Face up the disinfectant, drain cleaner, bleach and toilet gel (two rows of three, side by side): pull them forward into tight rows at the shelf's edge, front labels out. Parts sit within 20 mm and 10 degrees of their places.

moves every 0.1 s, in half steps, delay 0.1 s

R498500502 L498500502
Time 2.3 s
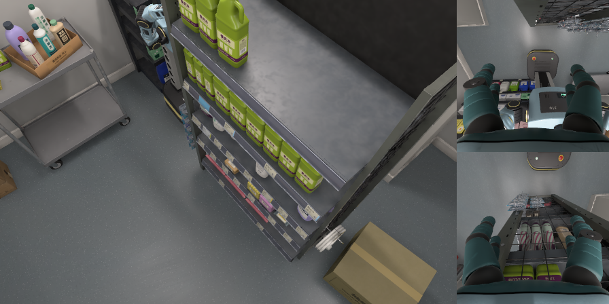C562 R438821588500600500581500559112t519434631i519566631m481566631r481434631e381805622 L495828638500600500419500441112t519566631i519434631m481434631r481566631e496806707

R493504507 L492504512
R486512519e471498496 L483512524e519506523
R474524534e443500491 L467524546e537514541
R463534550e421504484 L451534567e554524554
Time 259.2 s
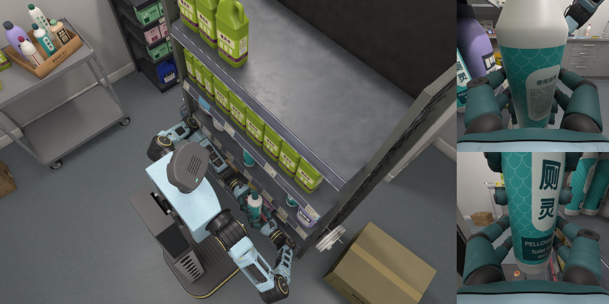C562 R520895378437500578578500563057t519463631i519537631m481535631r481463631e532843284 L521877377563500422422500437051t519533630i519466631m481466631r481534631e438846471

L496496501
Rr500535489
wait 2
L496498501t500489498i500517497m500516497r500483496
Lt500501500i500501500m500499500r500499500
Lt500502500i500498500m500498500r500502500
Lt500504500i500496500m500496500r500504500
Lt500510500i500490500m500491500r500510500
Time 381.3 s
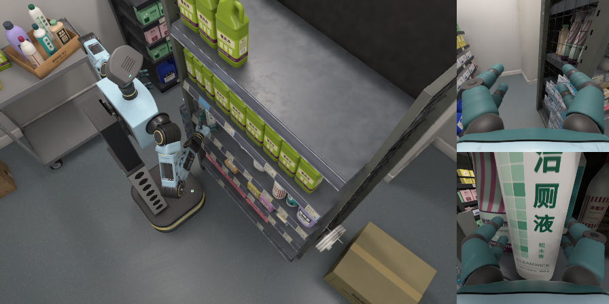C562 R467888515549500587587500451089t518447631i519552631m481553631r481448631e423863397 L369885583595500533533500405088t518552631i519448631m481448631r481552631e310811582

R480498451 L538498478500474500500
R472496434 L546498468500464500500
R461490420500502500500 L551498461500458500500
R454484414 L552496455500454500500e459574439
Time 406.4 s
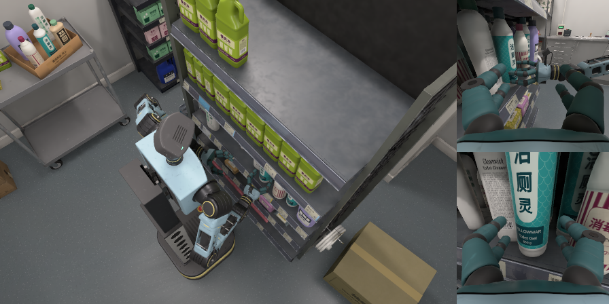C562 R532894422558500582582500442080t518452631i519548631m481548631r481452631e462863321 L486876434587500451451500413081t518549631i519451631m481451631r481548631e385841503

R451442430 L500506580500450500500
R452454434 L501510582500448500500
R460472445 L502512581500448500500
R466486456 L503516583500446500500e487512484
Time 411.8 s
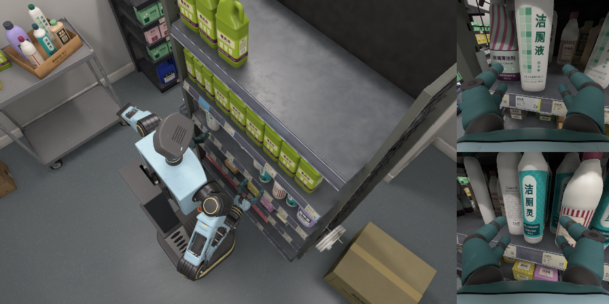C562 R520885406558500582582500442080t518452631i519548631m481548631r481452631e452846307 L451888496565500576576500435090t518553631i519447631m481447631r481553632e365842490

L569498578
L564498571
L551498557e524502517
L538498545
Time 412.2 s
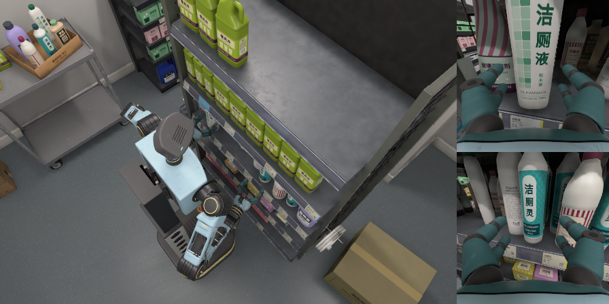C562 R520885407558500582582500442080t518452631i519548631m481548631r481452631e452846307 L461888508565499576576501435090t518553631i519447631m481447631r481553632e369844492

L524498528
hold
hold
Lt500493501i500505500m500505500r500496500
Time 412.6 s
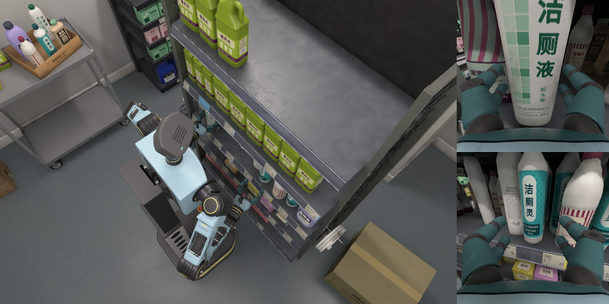C562 R520885407558500582582500442080t518452631i519548631m481548631r481452631e452846307 L466887514565500576576500435090t518553631i519447631m481447631r481553632e372844494

Lt500487501i500511500m500511500r500490500
Lt500488500i500511500m500511500r500490500
Lt500490500i500511500m500511500r500490500
Lt500503500i500511500m500511500r500490500
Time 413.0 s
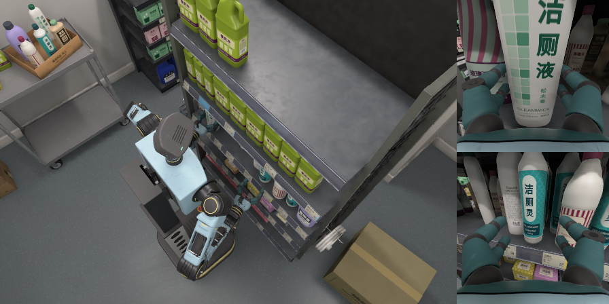C562 R520885407558500582582500442080t518452631i519548631m481548631r481452631e452846307 L466887514565500576576500435072t518544632i519455631m481455631r481546632e372844494

Lt500497500i500505500m500505500r500496500
Lt500486498i500518498m500519498r500481498
Lt500474496i500531494m500532494r500467494
Lt500473495i500536491m500537491r500461491
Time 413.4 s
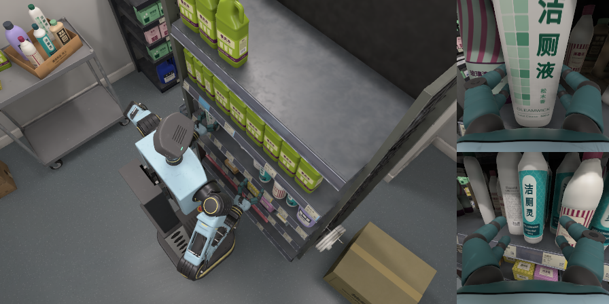C562 R520885407558500582582500442080t518452631i519548631m481548631r481452631e452846307 L467887514565500576576500435067t518543631i519459631m481459631r481543631e372844494

L500496498i500536491
L498492500m500537491r500464492
L498490500
L500490500500500498500
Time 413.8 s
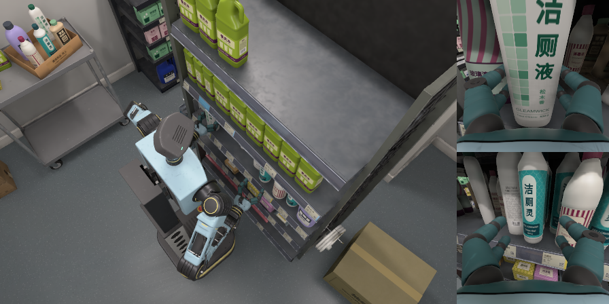C562 R520885407558500582582500442080t518452631i519548631m481548631r481452631e452846307 L467887514565500576576500435064t518540631i519459631m481459631r481541631e372844494

hold
hold
hold
hold
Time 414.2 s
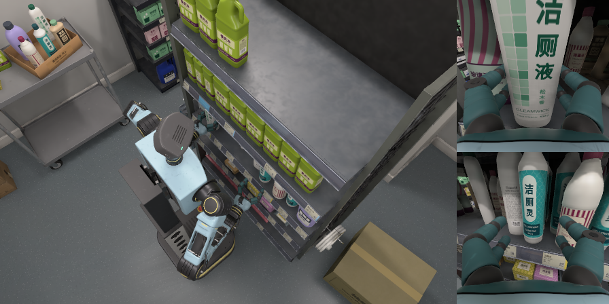C562 R520885407558500582582500442080t518452631i519548631m481548631r481452631e452846307 L466886514565500576576500435064t518540631i519459631m481459631r481541631e372843494

L509498484500502500500
L520498467
L537496443500506500500
L552494424500508500500
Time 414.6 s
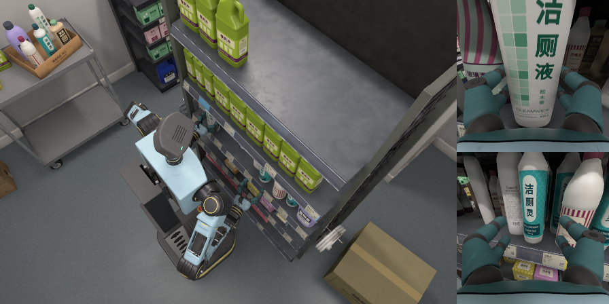C562 R520885407558500582582500442080t518452631i519548631m481548631r481452631e452846307 L468887511566500575575500434064t518540631i519459631m481459631r481541631e372845494

L564494405500510500500
L573496391500510500500
L580496383500512500500e555570452
L586496380500512500500e565570448
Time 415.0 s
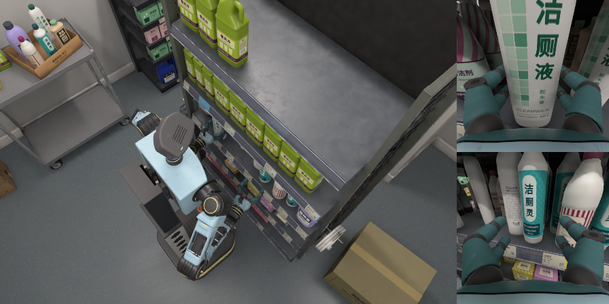C562 R520885407558500582582500442080t518452631i519548631m481548631r481452631e452846307 L478886497569500572572500431064t518540631i519459631m481459631r481541631e377853488

L588496382500512500500e570564445
L590496383500512500500e575560440
L590496390500512500500e577552439
L589498398500512500500e576544441
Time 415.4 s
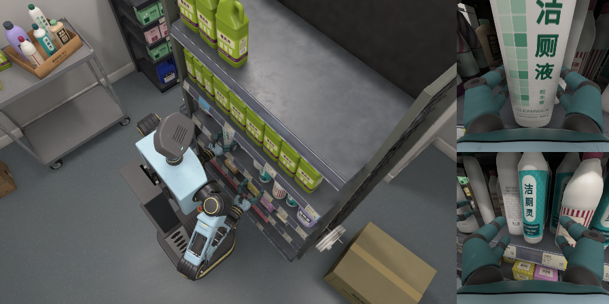C562 R520885407558500581581500442080t518452631i519548631m481548631r481452631e452846307 L493886478573500568568500427064t518540631i519459631m481459631r481541631e388864479

L580496414500512500500e569532449
L571496430500510500500e561522459
L557496447500508500500
L543498462
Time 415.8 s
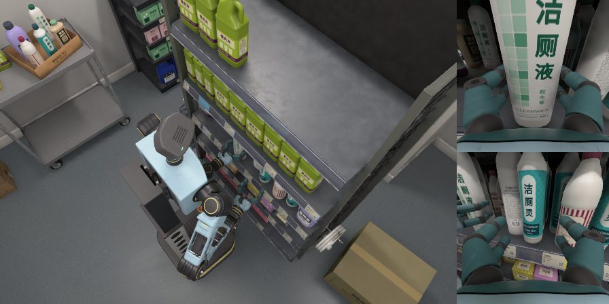C562 R520885406558500581581500442080t518452631i519548631m481548631r481452631e452846307 L506886465576499565565500424064t518540631i519459631m481459631r481541631e399871470

L526504476498504500500
L512510489t500482498i500528495m500529495r500472496
L503510495t500494500i500510500m500510500r500490500
L500506500500502500500t500501500i500499500m500499500r500501500
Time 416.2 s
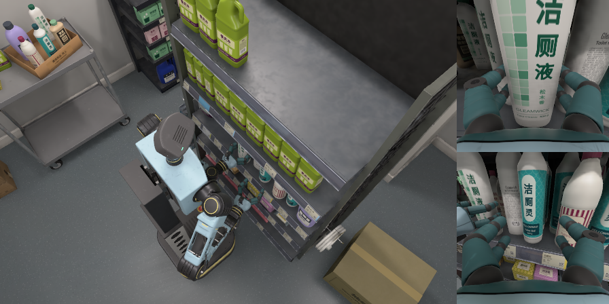C562 R520885406558500582582500442080t518452631i519548631m481548631r481452631e452846307 L510887461577500563563500423065t518540631i519459631m481459631r481541631e404872467

Lt500503500i500497500m500497500r500503500
Lt500504500i500495500m500495500r500505500
Lt500511500i500489500m500489500r500511500
Lt500511500m500491500
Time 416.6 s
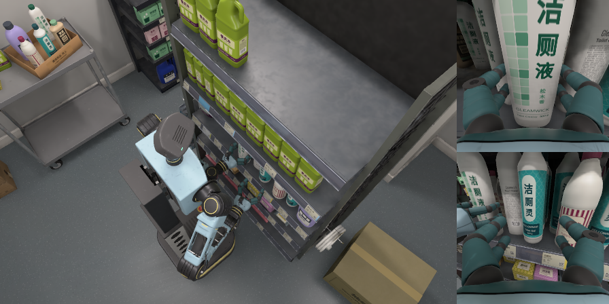C562 R520885406558500582582500442080t518452631i519548631m481548631r481452631e452846307 L510887461578500563563500422073t518545631i519455631m481455631r481545631e405872467

Lt500507500i500494500m500494500r500506500
L498500500t500501500r500501500
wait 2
L485500489
L469500480
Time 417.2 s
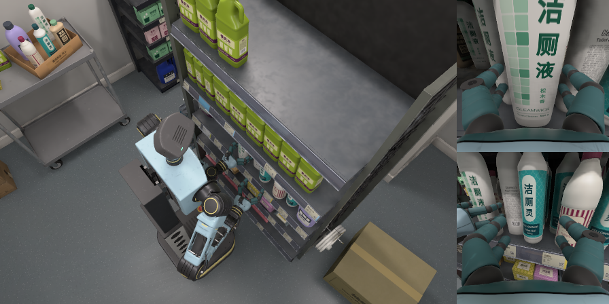C562 R520885406558500582582500442080t518452631i519548631m481548631r481452631e452846307 L510888461578500563563500422089t518553631i519448632m481448632r481553631e404872467

L444500477
L421500486
L408498517500498500500e431482533
L403500553500496500500r500500499e423468555
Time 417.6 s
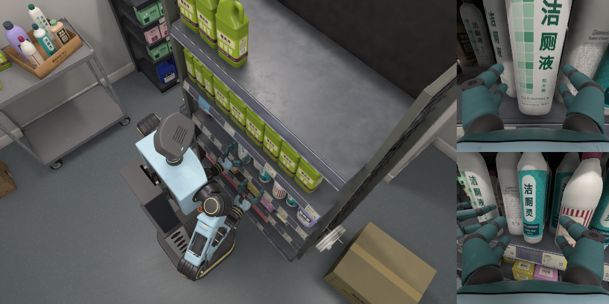C562 R520885406558500582582500442080t518452631i519548631m481548631r481452631e452846307 L503888458578500563563500422089t518553631i519448632m481447632r481552631e399872467

L417500593500494498500e429456570
L437500619500494498500r500501500e440450576
L467498636502492498500e460450572
L493498642502492500500
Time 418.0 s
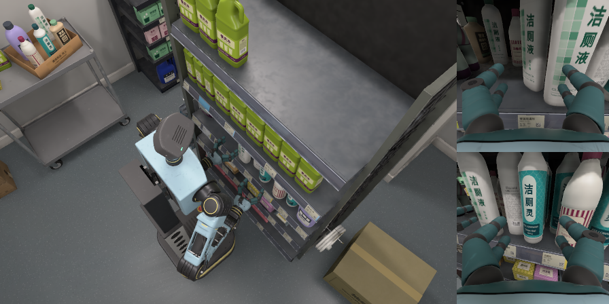C562 R520885406558500582582500442080t518452631i519548631m481548631r481452631e452846306 L489888469577500564564500423089t518553631i519448632m481447632r481552631e388866477

L516498646502492500500
L528498645500492500500
L536498644
L541498641500494500500
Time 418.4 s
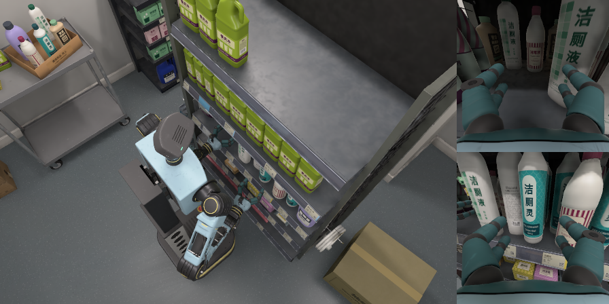C562 R520885406558500582582500442080t518452631i519548631m481548631r481452631e452846307 L490888492575500567567500425089t518553631i519448632m481447632r481553631e385859486

L545498640e530480537
L548498635500496500500e536482534
L544498626498496502500e537484529
L539498610498496502500e535488523
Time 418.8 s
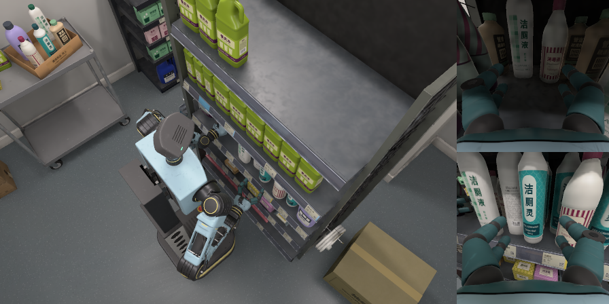C562 R520885407558500582582500442080t518452631i519548631m481548631r481452631e452846307 L497888515573499568568500427089t518553631i519448632m481447632r481553631e389856492

L531498590
L522498567
L514500540
L506500519
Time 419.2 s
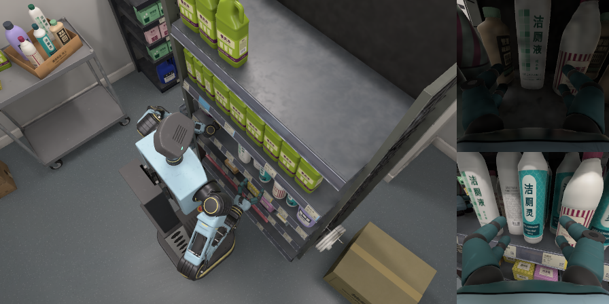C562 R520885407558500582582500442080t518452631i519548631m481548631r481452631e452846307 L503887531572500570570500428089t518553631i519448632m481447632r481553631e394854495

hold
hold
L500498500
hold
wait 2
